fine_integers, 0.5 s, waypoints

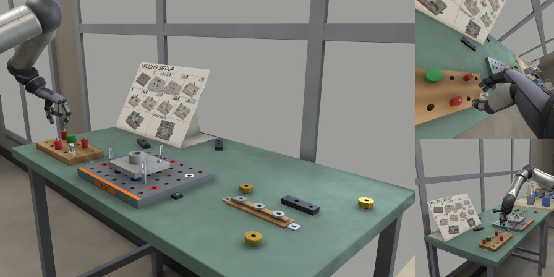R 442 -86 122, 0 -1 -100, 45 -89 1, 28, tips 13 19 104, 20 60 106, 5 59 106, -9 34 56. Base. Camera -369 -1129 421, 83 49 -28, 51 -86 0
44199,-8590,12150,30479,7289,-13,2756,1255,1937,10421,1977,5959,10578,542,5948,10555,-854,3389,5564,0,0,0

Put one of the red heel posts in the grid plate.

44318,-6960,6383,30299,8244,48,2728,1215,1948,10446,1975,5856,10529,540,5966,10561,-774,3388,5519,-2,10,0
